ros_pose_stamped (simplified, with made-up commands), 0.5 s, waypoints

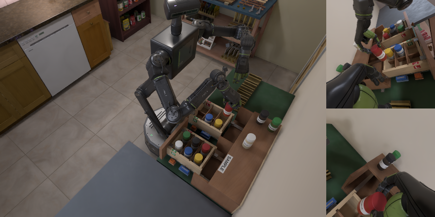R 489 -103 247, 2 -1 -100, 97 25 2, 35, tips 15 20 125, 24 70 125, 6 70 125, -10 42 56, -22 42 51. L 419 94 264, 0 -1 -100, -43 90 -1, 49, tips 15 -15 124, 24 -79 125, 6 -79 125, -10 -40 66, -22 -39 59. Base. Camera 662 -938 1213, -38 48 -79, 79 61 -1
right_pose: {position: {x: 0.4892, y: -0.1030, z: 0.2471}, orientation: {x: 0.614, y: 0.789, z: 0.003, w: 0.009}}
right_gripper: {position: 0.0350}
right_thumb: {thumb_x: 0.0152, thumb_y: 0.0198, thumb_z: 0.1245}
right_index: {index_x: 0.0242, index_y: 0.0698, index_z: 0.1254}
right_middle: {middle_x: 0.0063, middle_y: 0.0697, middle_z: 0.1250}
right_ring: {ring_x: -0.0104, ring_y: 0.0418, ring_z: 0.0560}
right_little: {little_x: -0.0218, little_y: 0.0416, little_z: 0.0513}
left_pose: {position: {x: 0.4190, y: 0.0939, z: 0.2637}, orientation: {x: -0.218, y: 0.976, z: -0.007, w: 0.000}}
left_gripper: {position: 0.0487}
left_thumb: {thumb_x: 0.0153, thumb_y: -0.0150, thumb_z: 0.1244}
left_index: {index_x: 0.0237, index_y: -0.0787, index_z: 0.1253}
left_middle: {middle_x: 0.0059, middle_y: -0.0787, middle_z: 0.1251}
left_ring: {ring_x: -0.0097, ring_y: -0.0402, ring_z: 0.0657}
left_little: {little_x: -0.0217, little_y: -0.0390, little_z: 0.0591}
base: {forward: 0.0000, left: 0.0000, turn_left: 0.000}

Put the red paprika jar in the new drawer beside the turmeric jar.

right_pose: {position: {x: 0.4801, y: -0.0882, z: 0.2232}, orientation: {x: 0.612, y: 0.791, z: 0.002, w: 0.006}}
right_gripper: {position: 0.0205}
right_thumb: {thumb_x: 0.0170, thumb_y: 0.0404, thumb_z: 0.1202}
right_index: {index_x: 0.0229, index_y: 0.0604, index_z: 0.1231}
right_middle: {middle_x: 0.0056, middle_y: 0.0604, middle_z: 0.1222}
right_ring: {ring_x: -0.0097, ring_y: 0.0417, ring_z: 0.0559}
right_little: {little_x: -0.0213, little_y: 0.0415, little_z: 0.0513}
left_pose: {position: {x: 0.4194, y: 0.0936, z: 0.2639}, orientation: {x: -0.218, y: 0.976, z: -0.010, w: 0.000}}
left_gripper: {position: 0.0495}
left_thumb: {thumb_x: 0.0158, thumb_y: -0.0149, thumb_z: 0.1245}
left_index: {index_x: 0.0237, index_y: -0.0794, index_z: 0.1253}
left_middle: {middle_x: 0.0060, middle_y: -0.0793, middle_z: 0.1251}
left_ring: {ring_x: -0.0098, ring_y: -0.0402, ring_z: 0.0656}
left_little: {little_x: -0.0215, little_y: -0.0390, little_z: 0.0591}
base: {forward: -0.0004, left: 0.0001, turn_left: 0.000}
